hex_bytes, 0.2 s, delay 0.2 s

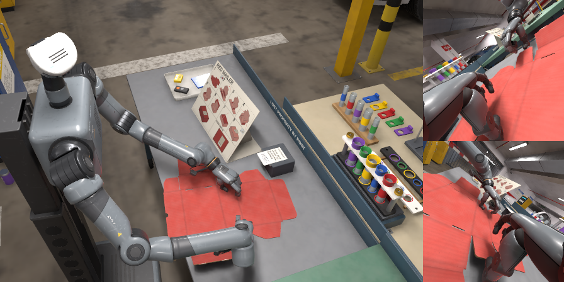R 107 1313 788, 5 95 32, 13 -32 94, 33, tips 16 12 109, 27 78 109, 6 44 75, -13 41 66. L 88 1335 1001, 34 91 -22, -74 40 54, 31, tips 15 -13 108, 27 -78 109, 6 -44 75, -13 -40 66. Base. Camera 1353, 0 71 70, 100 0 0

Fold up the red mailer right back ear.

86F92E7DE7B884376EB8E8048097F4800800800800800800800800800800800800800800800AE4800800800800800800800800800800800800800800800
